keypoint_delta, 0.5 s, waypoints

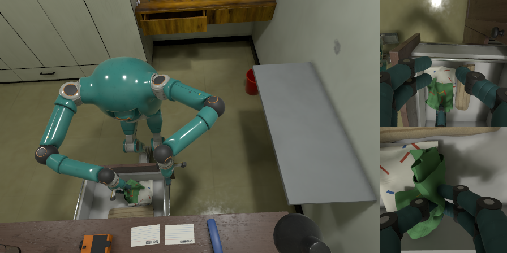R -417 1154 324, 2 100 1, -100 2 -4, 0, tips 0 -13 144, 12 0 145, -12 1 145. L -140 965 335, -1 100 -1, 2 -1 -100, 28, tips 0 23 145, 12 -22 146, -12 -22 147. Base. Camera 1840, -4 85 53, 100 5 0

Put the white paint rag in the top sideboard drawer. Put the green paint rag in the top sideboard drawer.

R424544498531496500531501500t500517491i500487493m500486492 L500500500500500495500500504t500500500i500499500m500500500 B500500500
